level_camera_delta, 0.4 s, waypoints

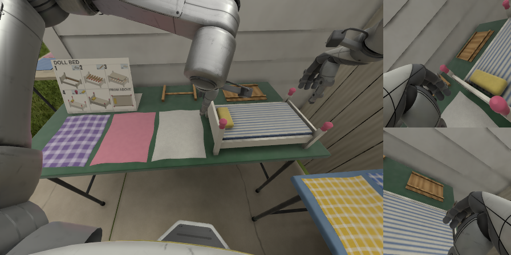R 357 237 361, 0 100 0, 30 0 95, 62, tips 12 12 134, 25 89 136, 7 89 136, -11 90 131. L 48 295 370, -12 98 13, -24 10 -97, 61, tips 12 -13 134, 25 -90 135, 6 -91 135, -11 -91 131. Base. Head 6 48. Camera 569, 0 75 67, 100 0 0

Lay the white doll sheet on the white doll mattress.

R357526560500483498501t500500500i500499500m500500500r500500500 L380520550491484486501t500501500i500502500m500501500r500500500 B500500500
